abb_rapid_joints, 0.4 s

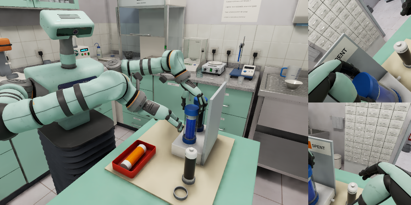R joints 96 45 -61 86 -122 65 -122, 608 26 238, -4 60 -80, 100 6 0, 79, tips 12 -7 104, 17 85 105, 3 85 105. L joints 90 61 -56 97 99 -107 96, 594 201 212, 0 0 -100, -99 -16 0, 50, tips 13 -8 105, 18 -71 105, 3 -71 105. Torso joints 224. Base. Camera 903 -377 536, -60 68 -42, 75 66 0
T_ROB_R: MoveAbsJ [96.0,44.5,-61.3,86.2,-122.5,65.0,-121.8], vmax, fine, tool0;
T_ROB_R: g_MoveTo 79.3;
T_ROB_R: Set_thumb [12.4,-6.7,104.4];
T_ROB_R: Set_index [17.4,85.4,105.5];
T_ROB_R: Set_middle [3.0,85.1,105.5];
T_ROB_L: MoveAbsJ [90.4,61.2,-55.8,97.0,98.6,-107.4,96.1], vmax, fine, tool0;
T_ROB_L: g_MoveTo 50.2;
T_ROB_L: Set_thumb [13.5,-7.8,104.6];
T_ROB_L: Set_index [18.0,-70.6,105.4];
T_ROB_L: Set_middle [3.3,-70.6,105.0];
Set_torso [224.0];
Set_base [0.0,0.0,0.0];

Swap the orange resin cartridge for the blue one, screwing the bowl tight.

T_ROB_R: g_MoveTo 79.1;
T_ROB_R: Set_thumb [12.5,-6.7,104.6];
T_ROB_R: Set_index [17.4,85.3,105.5];
T_ROB_R: Set_middle [3.0,85.3,105.4];
T_ROB_L: MoveAbsJ [89.5,61.5,-54.7,96.9,98.4,-105.8,92.6], vmax, fine, tool0;
T_ROB_L: g_MoveTo 35.6;
T_ROB_L: Set_thumb [15.0,-40.0,97.6];
T_ROB_L: Set_index [17.0,-48.3,101.5];
T_ROB_L: Set_middle [3.9,-58.3,102.3];
Set_base [0.0,0.2,0.0];
